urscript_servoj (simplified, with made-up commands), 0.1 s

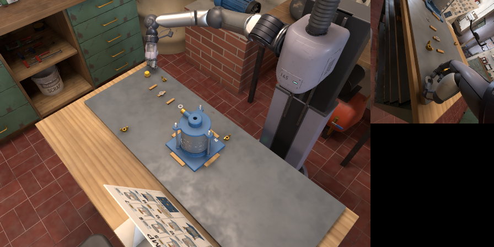R joints 141 109 44 60 -68 -82 -87, 299 -578 879, 0 0 -100, 77 64 0, 8, tips 14 24 91, 15 52 92, 5 37 54, -9 35 49. Torso joints 786. Base. Camera 883 305 1755, -41 -47 -78, -73 68 -3
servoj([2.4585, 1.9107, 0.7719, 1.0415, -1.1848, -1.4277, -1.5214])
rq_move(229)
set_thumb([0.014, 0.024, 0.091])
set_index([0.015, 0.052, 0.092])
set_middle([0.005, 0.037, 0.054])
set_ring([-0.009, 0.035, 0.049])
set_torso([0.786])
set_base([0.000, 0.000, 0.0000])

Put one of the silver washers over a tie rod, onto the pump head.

servoj([2.4136, 1.9155, 0.8777, 1.0897, -1.2151, -1.4710, -1.4674])
rq_move(255)
set_thumb([0.015, 0.027, 0.090])
set_index([0.016, 0.047, 0.090])
set_base([0.000, 0.000, -0.0003])
